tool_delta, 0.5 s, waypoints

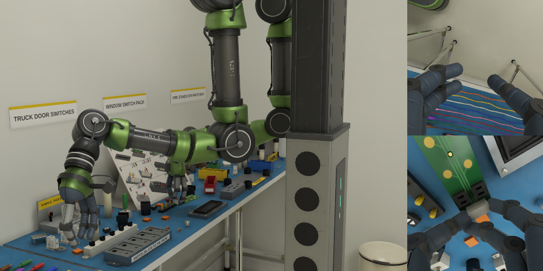R -115 489 1601, -6 98 -18, 61 -10 -79, 2, tips 0 -12 142, 12 22 147, -12 -8 139. L -272 362 918, 0 100 0, -25 0 -97, 29, tips 0 24 145, 12 -23 146, -12 -23 146. Base. Camera 545, 0 16 99, 100 1 0

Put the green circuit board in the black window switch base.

R537520480502511486498t500524487i500463481m500490493 L500500500500500500501t500500500i500500500m500500500 B500500500
